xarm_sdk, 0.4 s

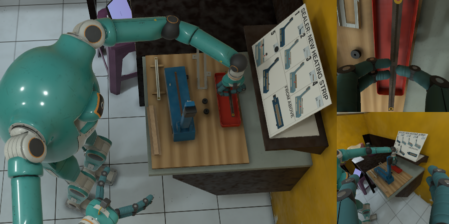R 413 -277 546, 24 92 -30, 96 -26 -4, 126, tips 0 -75 146, 12 74 147, -12 74 147. L 582 386 79, -1 -1 -100, 91 41 -2, 7, tips 0 14 129, 12 -11 130, -12 -11 130. Base. Camera 634 -633 1816, -14 43 -89, 94 34 2
right.set_servo_cartesian([412.7, -277.1, 546.5, -173.0, -72.6, 68.2])
right.set_gripper_position(850)
right.move_thumb(0.0, -74.9, 145.6)
right.move_index(11.5, 73.6, 146.7)
right.move_middle(-11.5, 73.6, 146.7)
left.set_servo_cartesian([581.7, 386.1, 79.0, -179.1, 0.2, 113.9])
left.set_gripper_position(50)
left.move_thumb(0.0, 13.5, 129.0)
left.move_index(11.5, -11.1, 130.4)
left.move_middle(-11.5, -11.0, 130.4)
base.move(0.0, 0.0, 0.0)

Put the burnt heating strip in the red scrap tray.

right.set_servo_cartesian([411.9, -277.0, 547.2, -173.1, -72.7, 68.4])
left.set_servo_cartesian([582.6, 387.3, 66.0, -179.8, 0.0, 113.9])
left.set_gripper_position(0)
left.move_thumb(0.0, 8.9, 126.7)
left.move_index(11.5, -7.8, 129.0)
left.move_middle(-11.5, -7.7, 129.0)
base.move(-0.1, 0.1, 0.0)
